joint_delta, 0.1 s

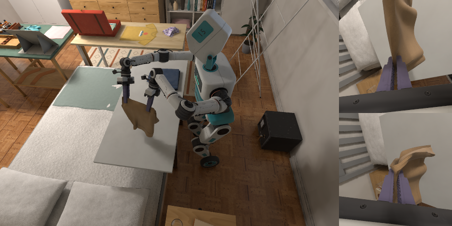R joints 97 2 -71 34 -75 78 64, 653 58 1084, 15 62 -77, -48 -64 -60, 9. L joints 118 26 -96 97 -88 101 35, 506 153 1085, 33 27 -91, -47 -79 -40, 7. Torso joints 335. Base. Camera 427 926 2039, -4 -60 -80, -99 13 -4

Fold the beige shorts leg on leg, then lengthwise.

R500466508448502483437497 L505502492511487505544499 B500500500
